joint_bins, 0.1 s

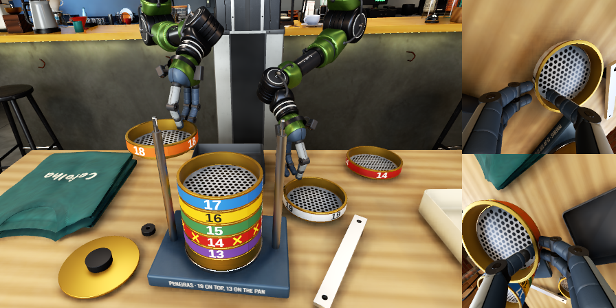R joints -39 -24 125 -49 -70 -118, 382 -123 209, 28 -9 -96, -90 31 -29, 0, tips 0 -8 144, 12 6 145, -12 6 146. L joints -42 -25 100 -58 -67 -87, 340 152 58, 23 13 -96, 82 50 27, 20, tips 0 19 146, 12 -18 146, -12 -18 146. Torso joints 791. Base. Camera 1022 82 485, -87 -12 -48, -12 99 -3

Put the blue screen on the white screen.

142 120 117 126 155 130 0 128 128 128 128 128 128 128 128 128 130 134 136 135 128 109 42 128 128 128 128 128 128 128 128 128 128 128 128 128
